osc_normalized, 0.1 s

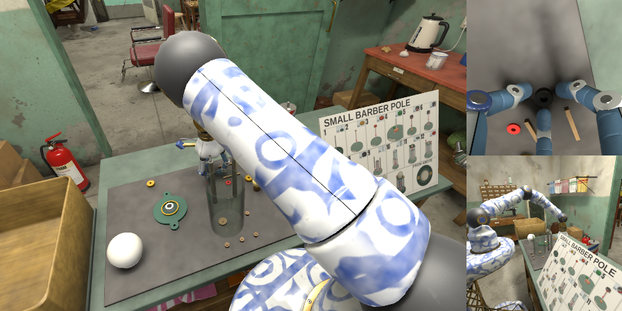R 599 -87 23, 0 -1 -100, 39 -92 1, 32, tips 0 -24 146, 21 11 147, -21 11 147. Base. Camera 101 181 589, 61 -44 -66, -59 -80 -1

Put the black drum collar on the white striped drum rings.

[0.000, 0.000, 0.000, 0.000, 0.000, 0.000, 0.55, 0.000, 0.009, 0.000, -0.011, 0.000, -0.002, 0.010, -0.003, -0.002, 0.000, 0.000, 0.000]
